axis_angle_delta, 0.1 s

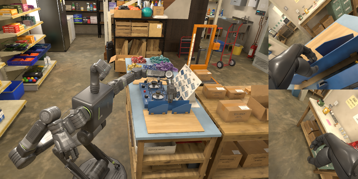R 203 -463 243, 0 0 -100, 94 -34 0, 26, tips 15 26 125, 24 67 125, 6 68 125, -10 40 66, -21 39 60. L 461 443 109, 7 -14 -99, -48 87 -16, 17, tips 15 -31 124, 24 -63 126, 6 -63 126, -10 -40 66, -21 -39 59. Base. Camera 705 -914 962, -34 80 -49, 91 41 3

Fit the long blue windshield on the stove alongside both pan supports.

right position: 0.0 0.0 0.0; gripper: 2.6; thumb: 0.0 0.0 0.0; index: -0.1 -0.1 0.0; middle: 0.0 0.0 0.0; ring: 0.0 0.0 0.0; little: 0.0 0.0 0.0
left position: -0.1 0.0 -1.0; rotation: -0.15 -0.74 0.66 0.1; gripper: 0.8; thumb: 0.0 -0.4 0.0; index: 0.0 0.6 0.0; middle: 0.0 0.6 0.0; ring: 0.0 0.0 0.0; little: 0.0 0.0 0.1
base: 0.0 0.0 0.0
